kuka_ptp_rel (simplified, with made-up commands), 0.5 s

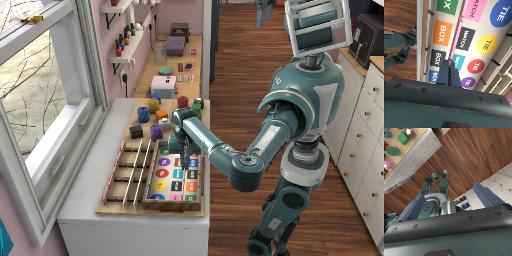R joints 169 45 -121 95 -35 115 -132, 290 -249 427, 1 0 -100, -1 -100 0, 110. L joints 61 90 -59 123 -89 91 -32, 334 392 68, 1 0 -100, 91 42 1, 3. Torso joints 490. Base. Camera -104 1172 843, 39 -73 -56, -89 -47 0

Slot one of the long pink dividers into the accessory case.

L: PTP_REL {A1 -0.84, A2 0.20, A3 -0.64, A4 0.10, A5 -0.73, A6 -1.30, A7 -0.09}
L: GRIP(0.0)
